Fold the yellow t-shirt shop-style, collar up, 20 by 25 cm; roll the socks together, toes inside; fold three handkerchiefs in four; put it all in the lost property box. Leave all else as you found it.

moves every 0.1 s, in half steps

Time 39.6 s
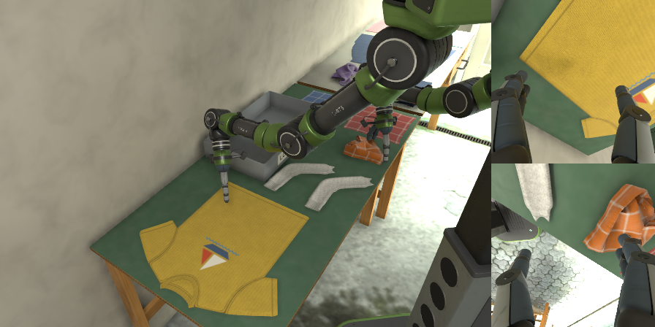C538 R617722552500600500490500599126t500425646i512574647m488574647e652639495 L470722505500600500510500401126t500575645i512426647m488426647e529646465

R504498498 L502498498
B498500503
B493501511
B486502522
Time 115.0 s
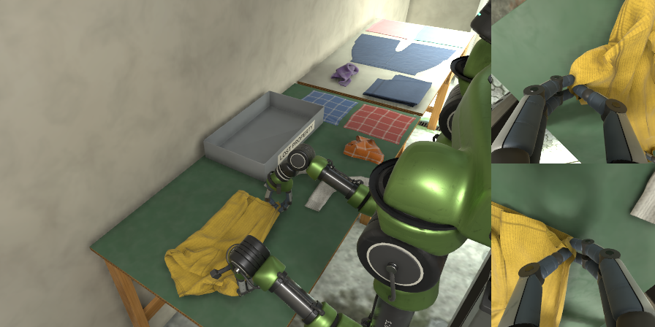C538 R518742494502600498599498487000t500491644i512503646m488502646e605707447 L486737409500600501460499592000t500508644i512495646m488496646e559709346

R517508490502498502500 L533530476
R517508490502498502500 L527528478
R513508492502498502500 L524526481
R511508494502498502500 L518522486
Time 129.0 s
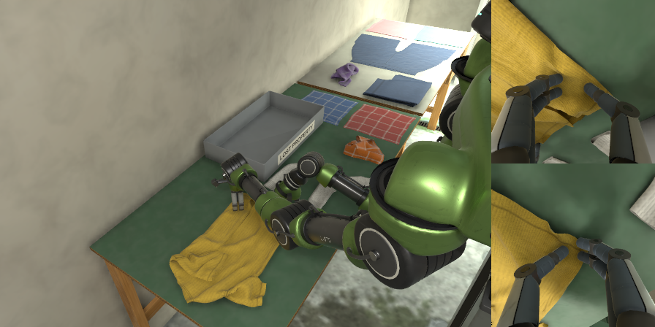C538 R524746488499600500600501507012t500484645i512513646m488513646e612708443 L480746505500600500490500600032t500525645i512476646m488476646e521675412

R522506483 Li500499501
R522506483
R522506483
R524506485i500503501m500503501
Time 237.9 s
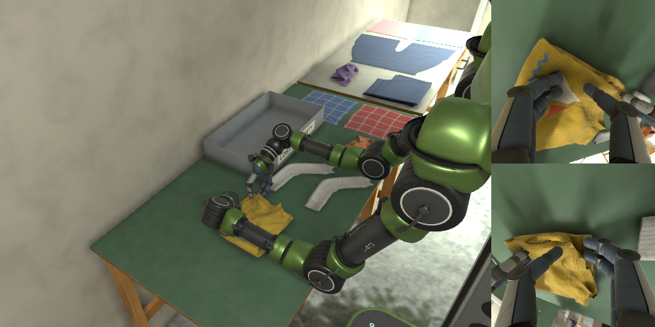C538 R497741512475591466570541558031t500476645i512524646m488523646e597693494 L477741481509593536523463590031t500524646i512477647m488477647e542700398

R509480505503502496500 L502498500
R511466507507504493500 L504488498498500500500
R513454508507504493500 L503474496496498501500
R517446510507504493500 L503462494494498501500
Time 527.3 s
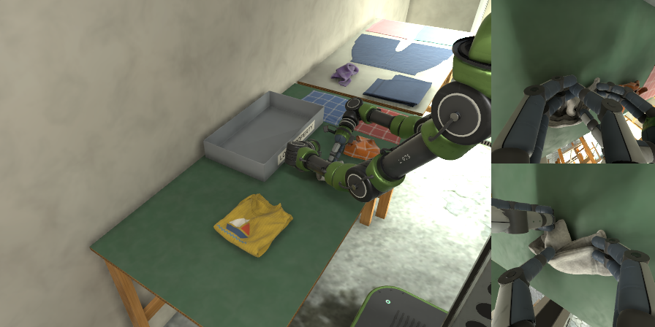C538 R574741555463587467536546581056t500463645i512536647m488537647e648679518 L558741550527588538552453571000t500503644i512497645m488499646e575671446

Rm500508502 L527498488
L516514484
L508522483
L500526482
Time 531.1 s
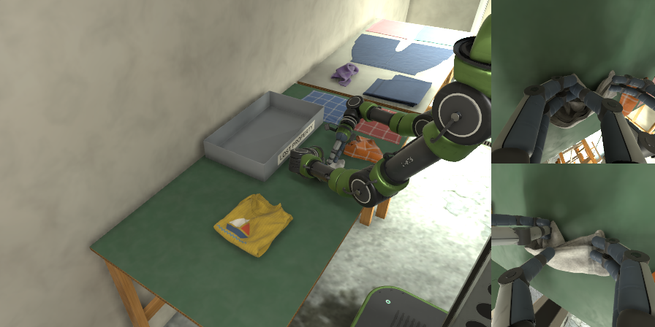C538 R576741559463587467536546581054t500463645i512536647m488533647e647678522 L561746546528588538552453571000t500503644i512497645m488501645e577672443

R494502519m500511500
R494502517
R492502513m500511500
R495502509
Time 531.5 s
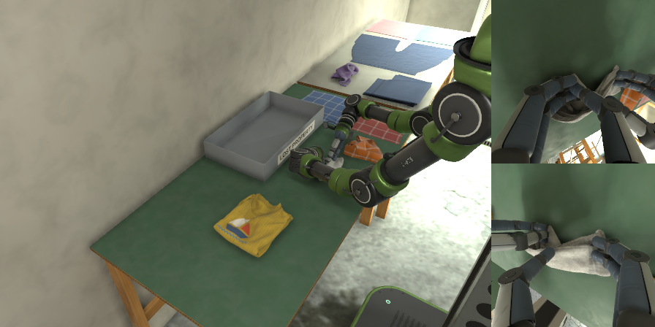C538 R575741562463587467536546581055t500463645i512536647m488535646e645676525 L561746546528588538552453571000t500503644i512497645m488501645e577672443

Rm500510501
hold
hold
Rm500510501
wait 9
Rm500511502
hold
hold
hold
hold
hold
R500504498502500500500t500506500i500494499m500498500
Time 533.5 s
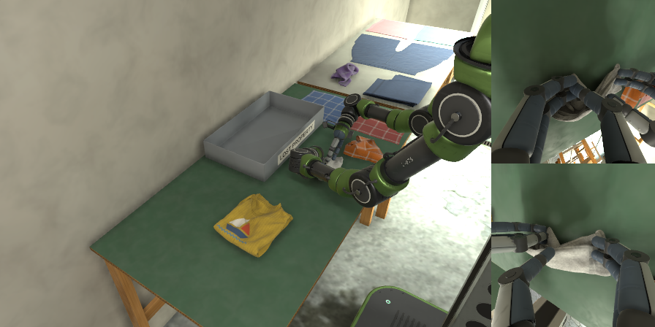C538 R574741563463587467536546581055t500464645i512536647m488535647e645676525 L561746546528588538552453571000t500503644i512497645m488501645e576672443

R500506500504500498500t500512500i500487499m500489500 L502504498
R500506500506500497500t500512500m500488500 L500496498
R500506502506498497500t500502500i500498500m500497500 L498486500
R502504502506498497500t500506499i500495500m500495499 L493480505
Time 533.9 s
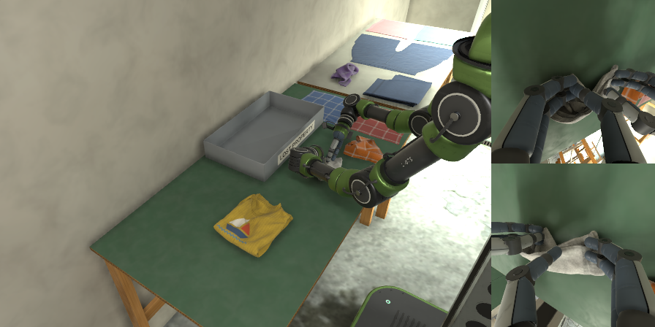C538 R574742563465588469537543583035t500473645i512526646m488525646e645676525 L560745546528588538552453571000t500503644i512497645m488500646e577673443

R502502502506498497500t500501500i500499500m500499500 L487476512
R504502501506498497500t500506499i500496500m500496500 L480482517
R504504501506498497500t500508498i500494499m500494499 L476492517
R504504503506498497500t500510497i500492498m500492498 L479508513
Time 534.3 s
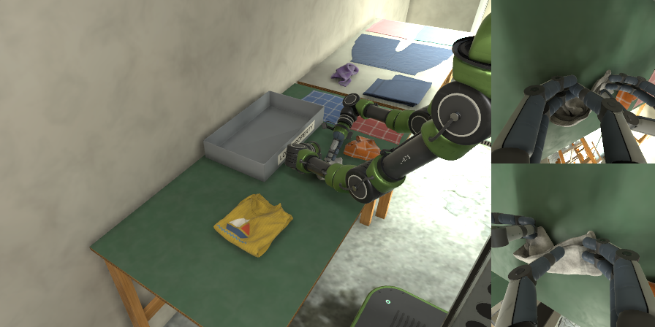C538 R575743564467590472536540584023t500480644i512521646m488519646e645676524 L557743549527588538552453571000t500503644i512497645m488500646e575671445

R502504504508498497500t500508498 L487520506
R502502502508498497500t500494502i500503501m500505502 L494524501
R502502500508498497500t500492503m500507502 L498524496
R502500498506500497500
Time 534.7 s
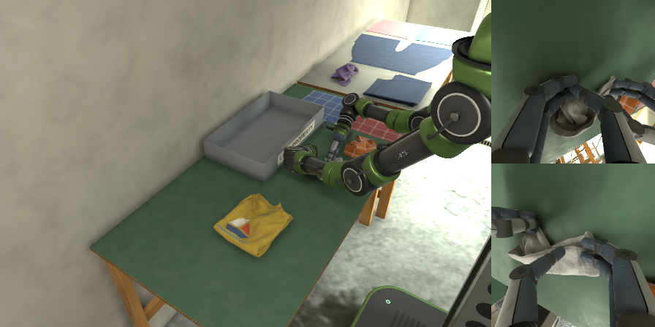C538 R575744565468591475536536586022t500480645i512520646m488518645e645677524 L556746550528588538552453571000t500503644i512497645m488500646e572668449

R502500498504500498500m500506502
Rm500506501
Rm500506502 L502504498
Rm500507502
Rm500507502
Rm500508502
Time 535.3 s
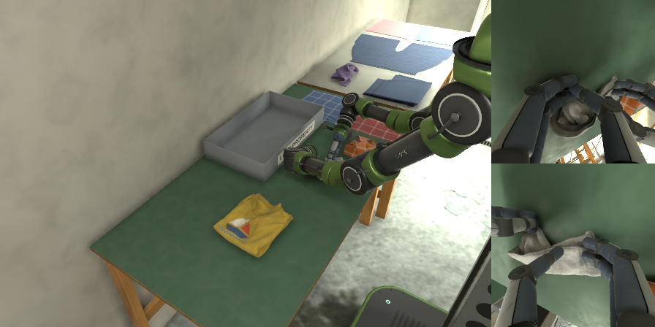C538 R575743565469592476536535586027t500477646i512522647m488520646e645677523 L556747550528588538552453571000t500503644i512497645m488501645e572667450

R500498498 L500498498
Rm500508502
Rm500508502
Rm500508502 L502500498
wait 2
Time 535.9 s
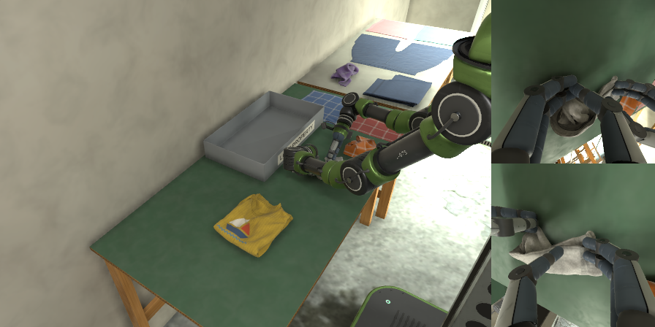C538 R575743565469592476537535586028t500477646i512522647m488522646e645677523 L556746550528588538552453571000t500503644i512497645m488500645e572667450

hold
hold
hold
hold
hold
hold
hold
hold
Rm500508502
hold
hold
hold
hold
hold
hold
Rm500507503
hold
hold
hold
hold
Rm500508501
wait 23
Rm500507501
hold
hold
hold
hold
hold
hold
hold
Rm500507502
hold
hold
R502504498 L502502498
R502506498502500500500 L502506498
R498506500502498500500m500506502
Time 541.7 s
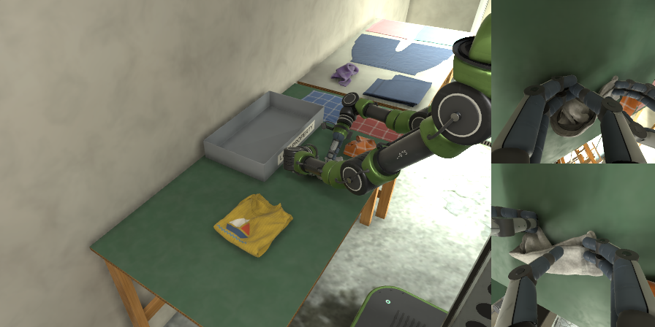C538 R575743565469592476537534586029t500477646i512522647m488523646e645677523 L556747550528588538552453571000t500503644i512497645m488500645e572667450

R492506501502496498500 L502506498
R484506502500494500500
R478504503500492500500
R476504503500492500500m500508503 Lm500507497
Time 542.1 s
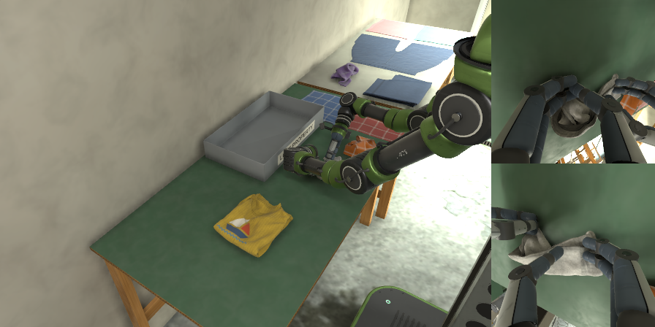C538 R574743565471593476534533588028t500477646i512522647m488521646e643676525 L556747550528588538552453571000t500503644i512497645m488501645e571667450

R476504503500492500500
R478504501500492500500
R478504501500492502500m500509503
R478504499500490502500
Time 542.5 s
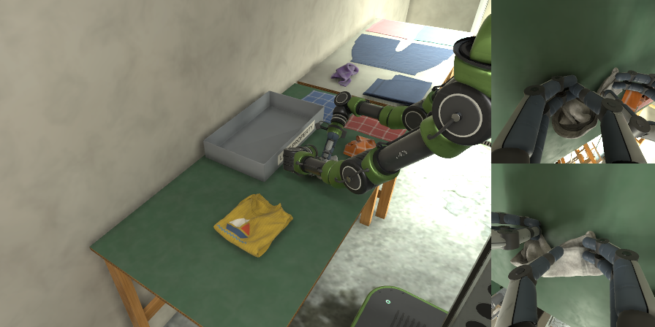C538 R570743566472593475531533589028t500477646i512522647m488521646e639673528 L556747550528588538552453571000t500503644i512497645m488501645e571667450

R476504499500490502500m500510503
R475504497498490500500
R475504497498492500500
R479504497m500510503
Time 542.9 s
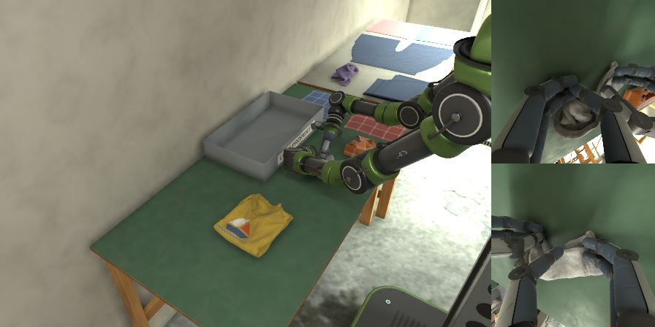C538 R566743566474593473526533591028t500477646i512522647m488522647e635670532 L556747550528588538552453571000t500503644i512497645m488501645e571667450

R488504498500496502500m500510502
Rm500511502
hold
hold
hold
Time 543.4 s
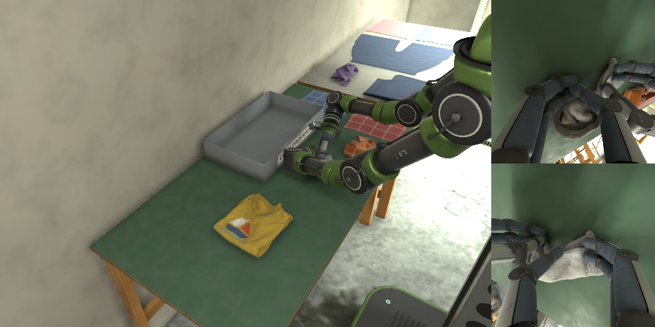C538 R565743566474593473524533591028t500477646i512522647m488522647e634669533 L556747550528588538552453571000t500503644i512497645m488501645e571667450

hold
hold
hold
hold
Rm500511503
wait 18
Rm500511504
hold
hold
hold
hold
Rm500512502
hold
hold
hold
hold
Rm500512502
hold
hold
hold
hold
hold
Rm500512503
hold
hold
hold
R500504498 L500496500
R500500498 L496488502
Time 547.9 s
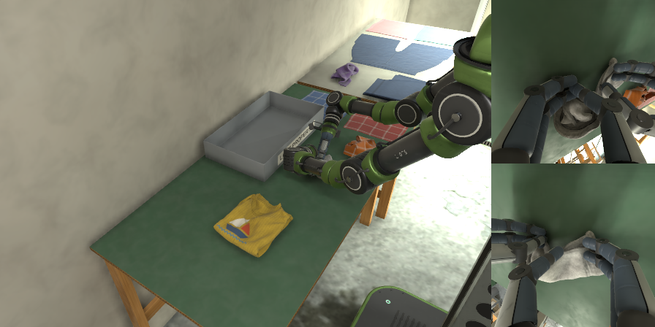C538 R565743566474593473524533591029t500477646i512522647m488523646e634669533 L556747550528588538552453571000t500503644i512497645m488501645e571667450

R500488498 L486478504
R502478498 L479472507
R502480498 L480476505
Rm500506501
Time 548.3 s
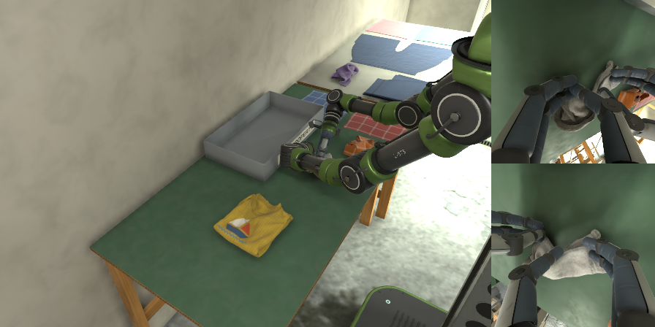C538 R565741566474593473524533591033t500477646i512522647m488532649e635670532 L553743551528588538552453571000t500503644i512497645m488500646e570667450

Rm500501500
Rm500494498
Rm500491498
Rm500491498 Lt500495498i500503499m500503498
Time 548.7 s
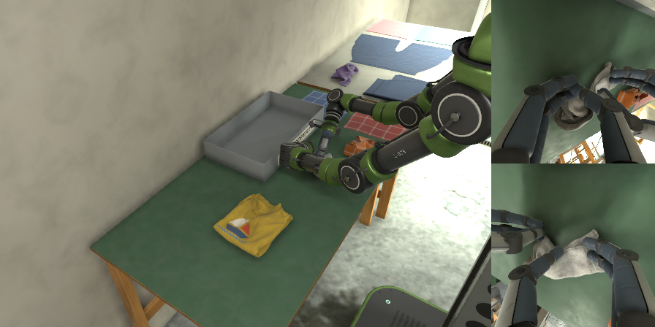C538 R565741566474593473524534591031t500477646i512522647m488527648e635670531 L552743551527588538552453571000t500503644i512497645m488500646e570666450

Lt500501500i500499501m500498500
Li500498501m500498500
R499496496 Lt500501500
hold
Li500501500
